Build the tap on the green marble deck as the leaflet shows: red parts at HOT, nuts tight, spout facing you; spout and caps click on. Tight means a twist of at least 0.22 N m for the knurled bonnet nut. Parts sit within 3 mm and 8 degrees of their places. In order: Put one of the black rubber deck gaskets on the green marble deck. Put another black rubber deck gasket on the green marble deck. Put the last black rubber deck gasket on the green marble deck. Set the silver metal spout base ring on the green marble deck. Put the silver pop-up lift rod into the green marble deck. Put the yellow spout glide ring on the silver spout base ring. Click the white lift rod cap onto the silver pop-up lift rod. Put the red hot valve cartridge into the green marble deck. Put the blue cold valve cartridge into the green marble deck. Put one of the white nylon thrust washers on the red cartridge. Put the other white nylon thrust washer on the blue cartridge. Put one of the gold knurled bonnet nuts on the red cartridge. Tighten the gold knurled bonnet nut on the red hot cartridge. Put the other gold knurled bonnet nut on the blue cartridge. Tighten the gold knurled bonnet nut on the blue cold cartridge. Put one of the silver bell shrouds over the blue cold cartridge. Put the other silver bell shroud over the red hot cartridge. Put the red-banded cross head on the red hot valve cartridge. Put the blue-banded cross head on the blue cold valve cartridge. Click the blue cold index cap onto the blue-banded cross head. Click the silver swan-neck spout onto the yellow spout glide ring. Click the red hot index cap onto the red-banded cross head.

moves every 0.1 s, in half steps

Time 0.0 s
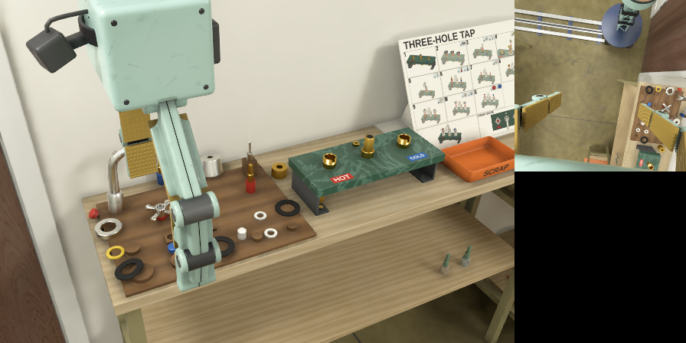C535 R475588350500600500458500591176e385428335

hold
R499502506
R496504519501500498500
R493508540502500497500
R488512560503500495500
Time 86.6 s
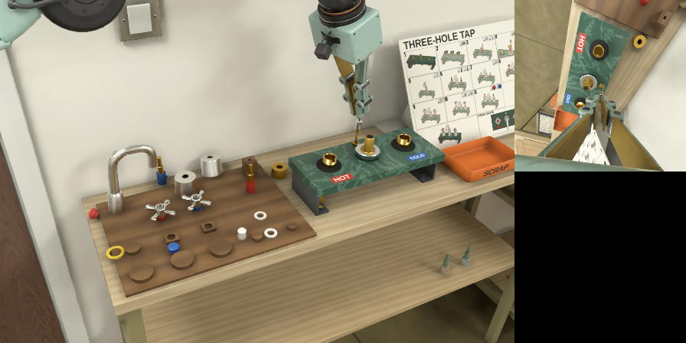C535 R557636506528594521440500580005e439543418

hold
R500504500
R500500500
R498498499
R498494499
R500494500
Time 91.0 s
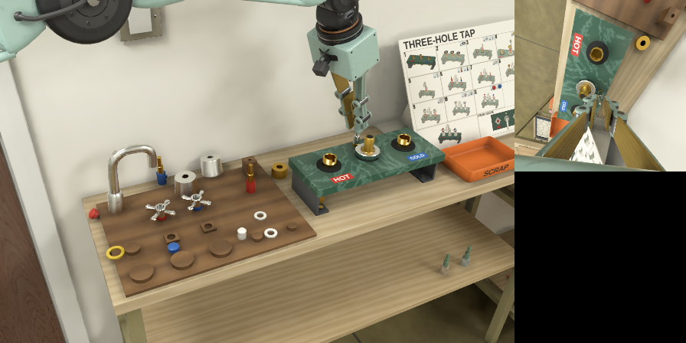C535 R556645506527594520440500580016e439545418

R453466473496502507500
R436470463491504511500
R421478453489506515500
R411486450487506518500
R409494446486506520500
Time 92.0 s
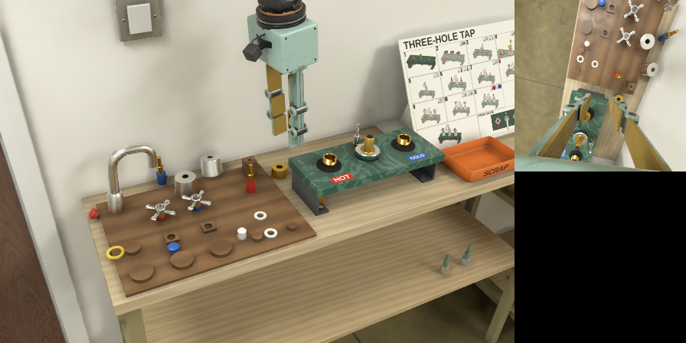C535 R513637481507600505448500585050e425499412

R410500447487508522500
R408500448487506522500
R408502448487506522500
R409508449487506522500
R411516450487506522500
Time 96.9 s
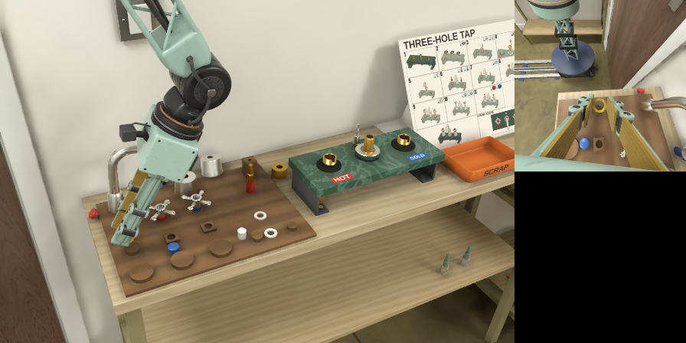C535 R437664438452587490481501598034e424493408

R586470539501542503500
R595478544502546501500
R599480544503548499500
R599480544505548499500
R600482547505548499500
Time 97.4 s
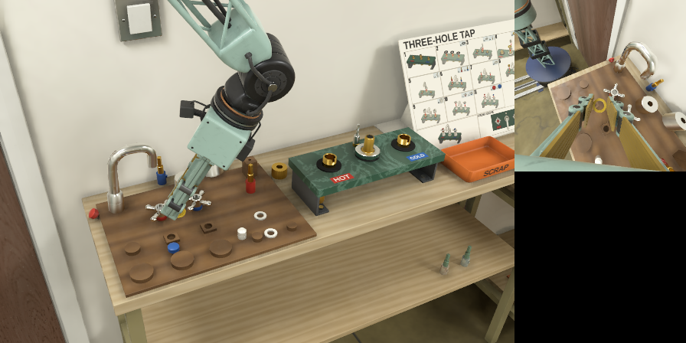C535 R462658450451586510522502598034e434499400

R601480545504548498500
R601480545504548498500
R601480545504548498500
R600482547504548498500
R600480547505548496500
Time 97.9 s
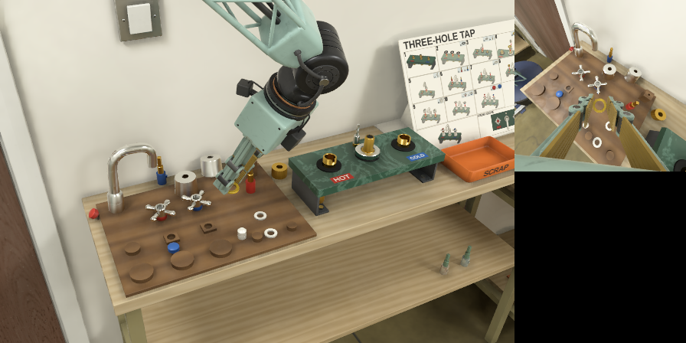C535 R489652463458587528560503580034e441506394

R601480545505548496500
R603478546505548496500
R602478548505548496500
R600480547503548495500
R601482545503550495500
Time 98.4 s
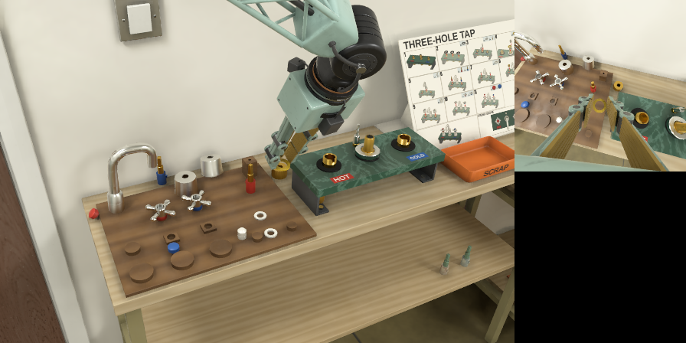C535 R513647474472587541585503552034e446514392

R603480546503550495500
R603478546503548495500
R602480548503548495500
R602480548504550493500
R603480546504550493500
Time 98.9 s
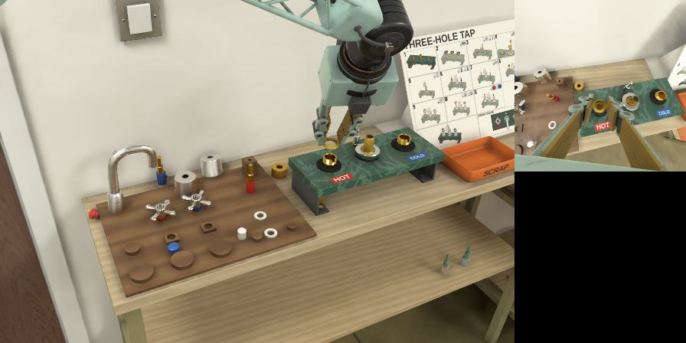C535 R539641486492588548599503512034e449524394

R601482545504546493500
R594486546504544493500
R576496540504536493500
R557502529504528493500
R534508518503518495500
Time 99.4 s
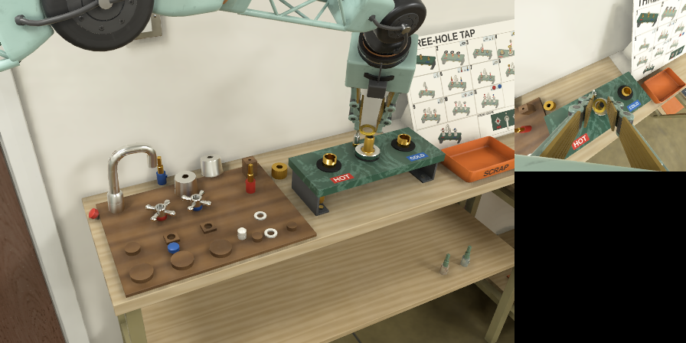C535 R561638495510587547597501478034e451541399

R517510507
R505506503
R502504501
hold
hold
hold
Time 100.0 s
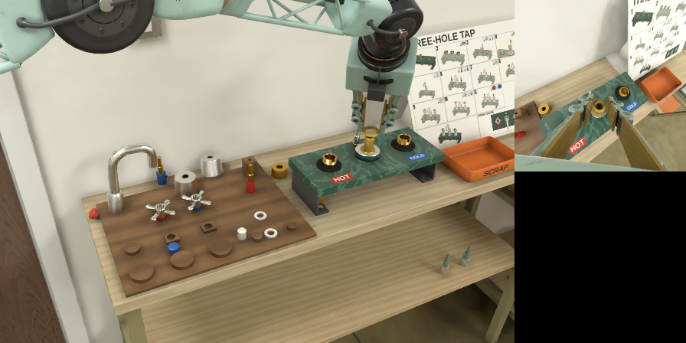C535 R563640496513587548597500474034e451542400

R501502498502500501500
R501510498
R500516500503500502500
R502518501
R502518501
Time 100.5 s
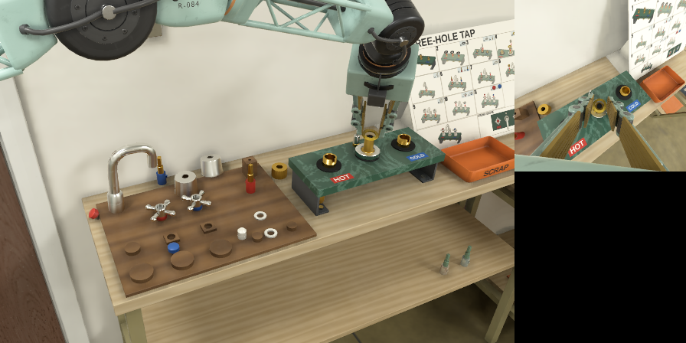C535 R563642496512586549597501474034e452545399

R500528500
R499542502
R502542501
R500524500
R500514500
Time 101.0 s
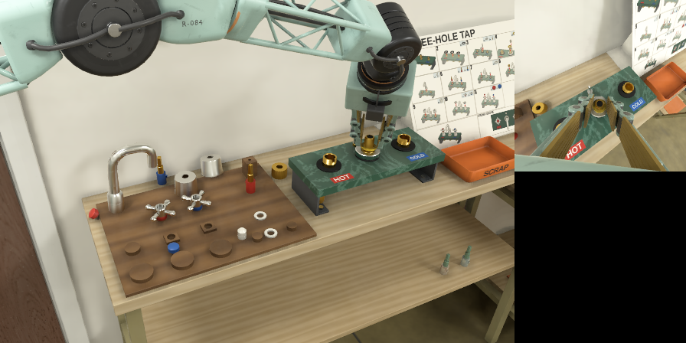C535 R563650496512586550597502474034e452549399

R500512500498500499500
hold
hold
hold
R500502500500500500512
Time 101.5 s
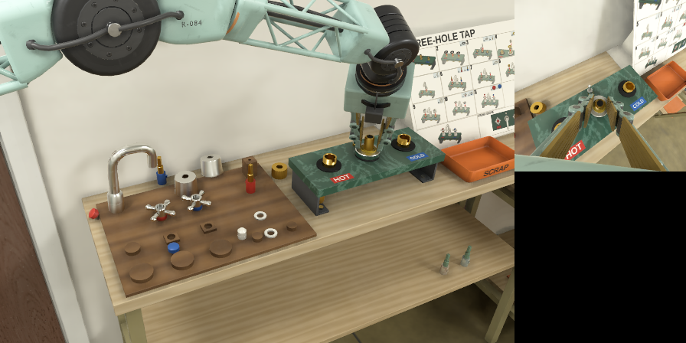C535 R563651496512586549597501474034e452549400

hold
hold
hold
hold
hold
R501498498
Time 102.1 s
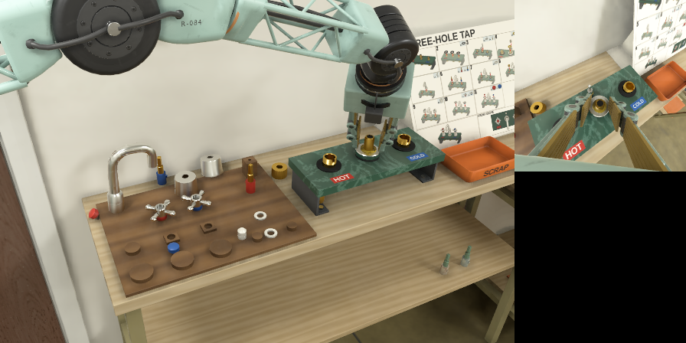C535 R563651496512586549597501474046e452549400

R499492495
R492478486499500502500
R483458478499498502500
R467444469495494501500
R449440461489488503500
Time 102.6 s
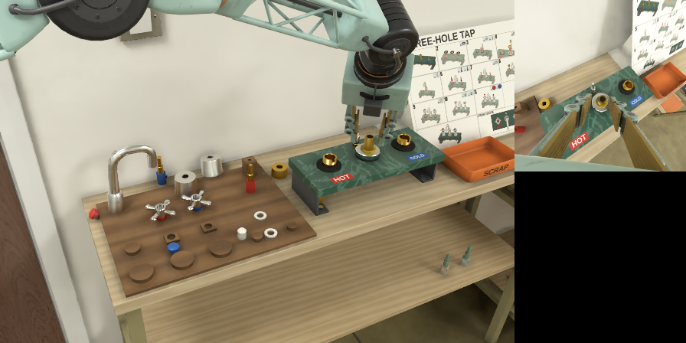C535 R559644492512587549597501476046e450535397

R431448455484484504486
R418464450478478506500
R408480448473472507500
R403492448468470507500
R401498447466468506500
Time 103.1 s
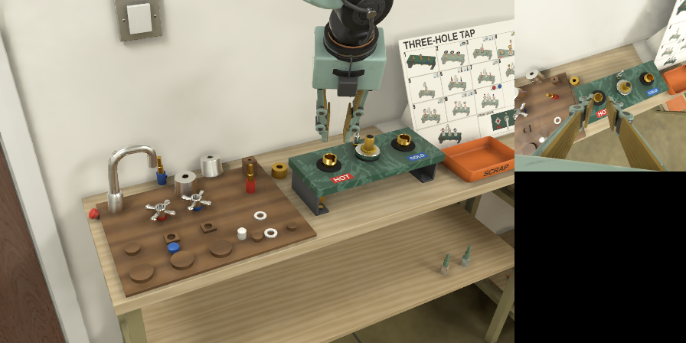C535 R540636480504593537600499492032e441508396

R399500447466466503500
R400502448466468503500
R400500446465468500500
R405504449466468499500
R410510452465468496500
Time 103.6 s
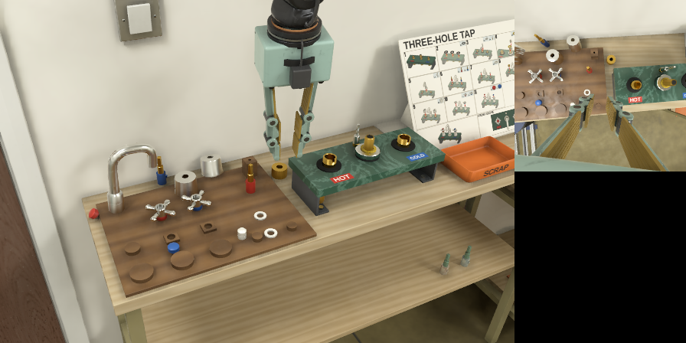C535 R512636463500599510597498524032e428490399

R422526459464466495500
R435542469465466493500
R447554476467466490500
R455564478467466485500
R462566482468466483500
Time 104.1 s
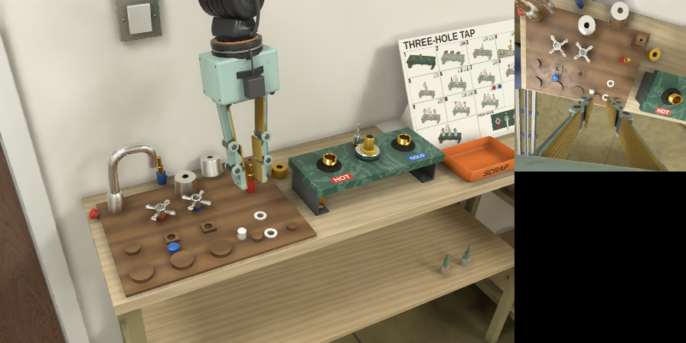C535 R496645455509599487586499550032e417486410

R467568485471468483500
R473564487477474484500
R482556487485482486500
R494540490491488492500
R500526493495494497500
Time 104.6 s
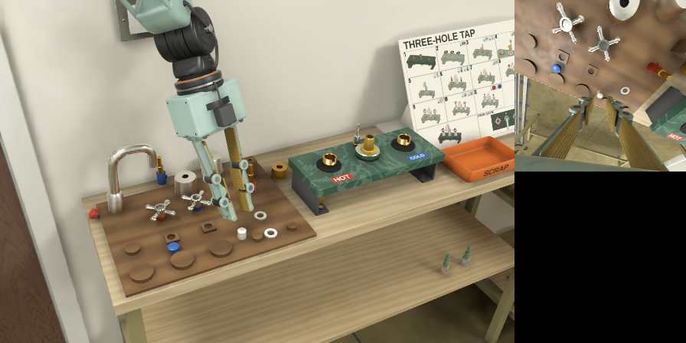C535 R489662450527592473572500570032e413493421

R501514498
R500506500
hold
hold
R504508498
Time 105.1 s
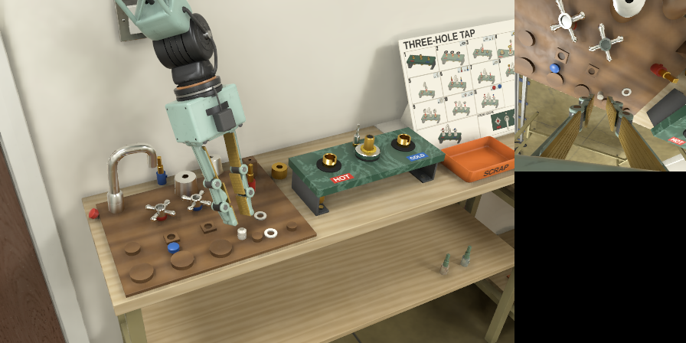C535 R489664450527592472571500570032e413494422

R506516494
R508526491
R509532489
R510532492
R509526493
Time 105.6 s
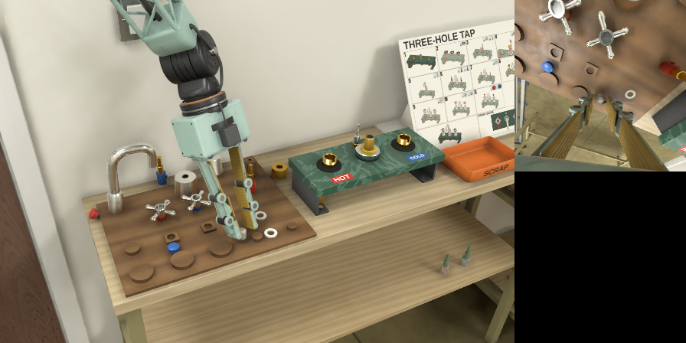C535 R491672448527592472571501570032e416499422

R505512496
R502506497
hold
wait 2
R500500500500500500476
hold
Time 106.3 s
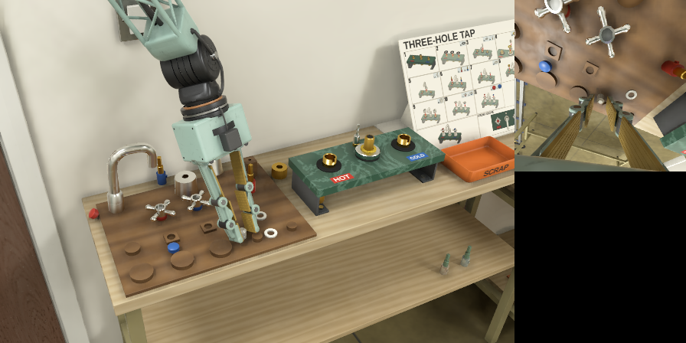C535 R492673447527592472571500570032e417500422

hold
hold
hold
hold
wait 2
R500492500
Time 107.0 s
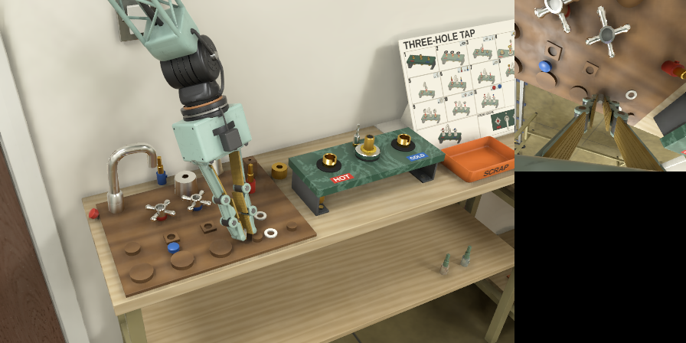C535 R492673447527592472571500570017e417500422

R503484502500498500500
R512472512500490500500
R525464521500482500500
R540456535500470500500
R553456548500458500500
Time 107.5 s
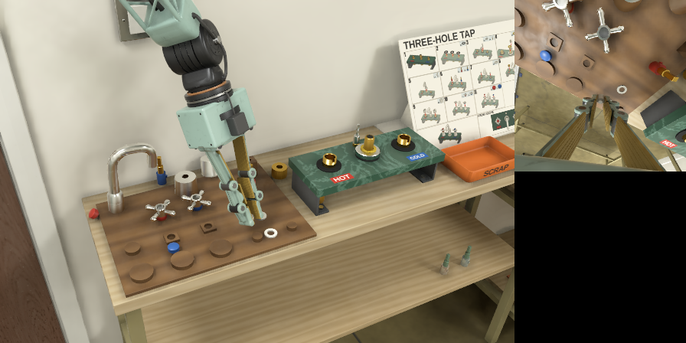C535 R497665452530592476561501579017e416496420

R563458558501450498500
R568458561502446497500
R572460563504450498500
R573462566504454498500
R573466566504460498500
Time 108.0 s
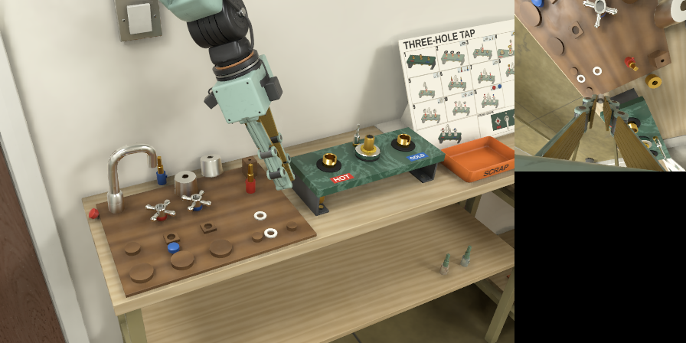C535 R514654468537593491520502598017e418496418

R573466566504464498500
R574468564505468496500
R575468565505468496500
R573466566505468496500
R574468567505468496500
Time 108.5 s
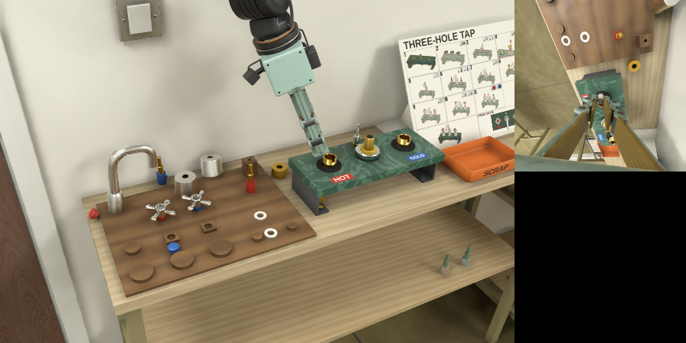C535 R534645485537593502490502599017e425506418

R574470567505468496500
R575470565505468496500
R568474558505470496500
R562478553505474496500
R552488547505478496500
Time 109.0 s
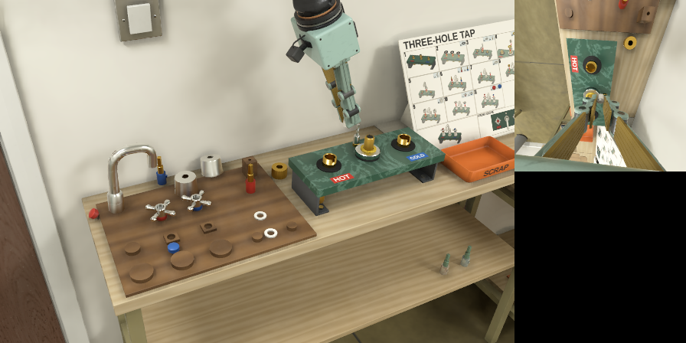C535 R550637500535593512465501594017e433527419

R542500539505482496500
R529508526505488496500
R517510515
R506508506
hold
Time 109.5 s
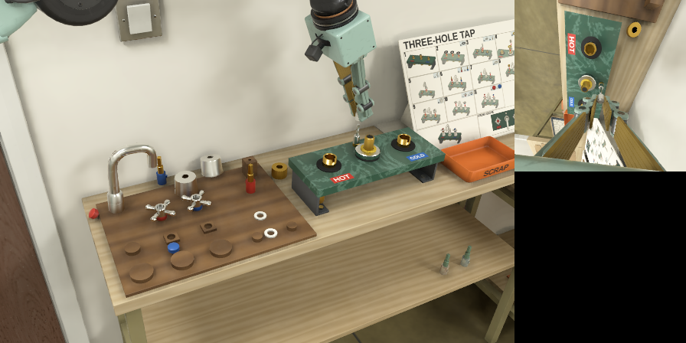C535 R558638507534592518455500589017e437542420

R500500500
hold
hold
hold
R500502500
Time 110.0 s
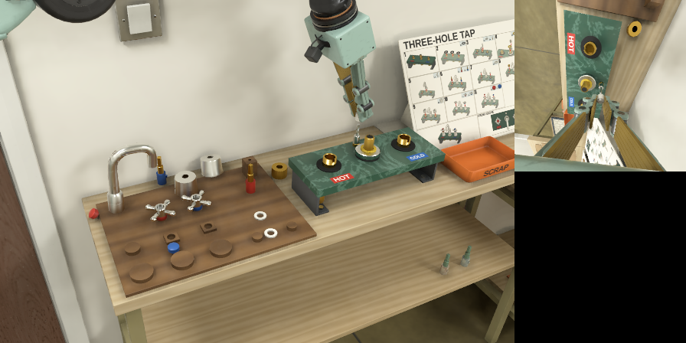C535 R558638507535592518455500589017e437541420

R500506500
R501512498
R501514498
R500514500
R500512500
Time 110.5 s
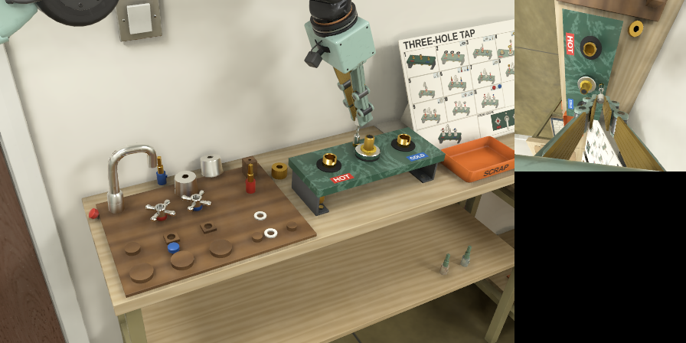C535 R558641507534592518455500589017e437542420

R500510500
R500510500
R498506499
R498506499
hold
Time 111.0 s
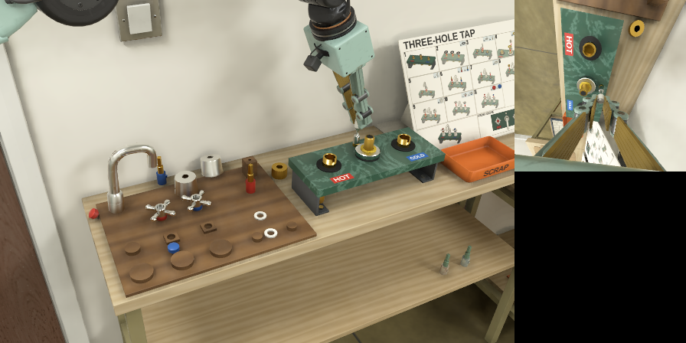C535 R558642507535592518455500589017e437542420

hold
R500508500
R502512501
R502514501
R502518501
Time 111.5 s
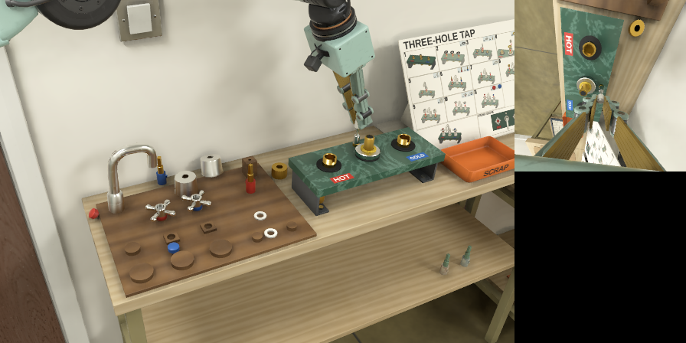C535 R558642507535592518455500589017e437543420

hold
hold
hold
R500514500
R500510500
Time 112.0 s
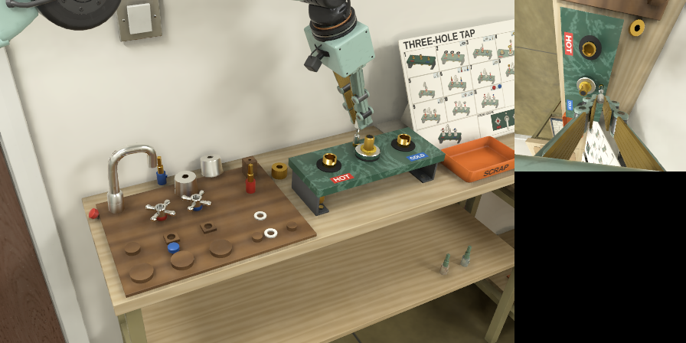C535 R558642507535592518455500589017e437543421

R498502499
R498496499
R498492499
R500490500
R500492500
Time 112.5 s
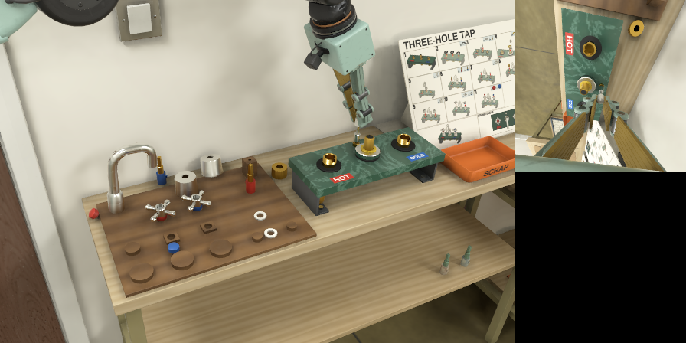C535 R558641507535592518455500589017e437542420

hold
hold
R498502499
R498508499
R498510499
R500510500499500502511
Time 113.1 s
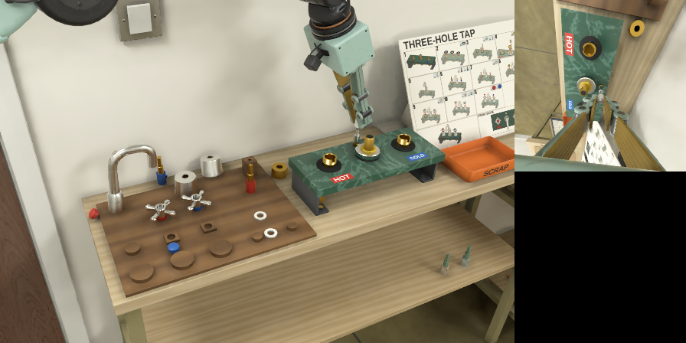C535 R558642507535592518455500589017e437542420

hold
R500504500
hold
hold
R498494499
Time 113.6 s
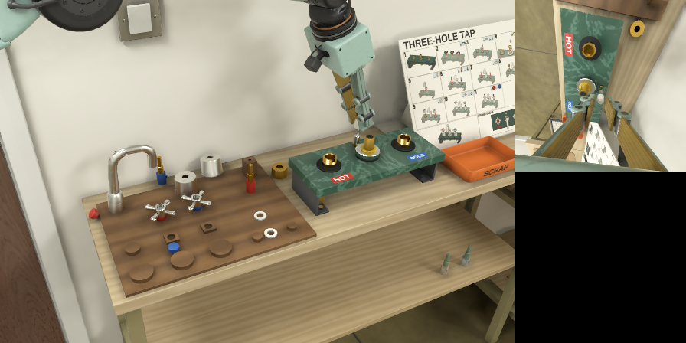C535 R558643507534592518455500589028e437544421

R492484498
R479470492500498500500
R463460488498496503494
R441458482495494509500
R424466479492490514500
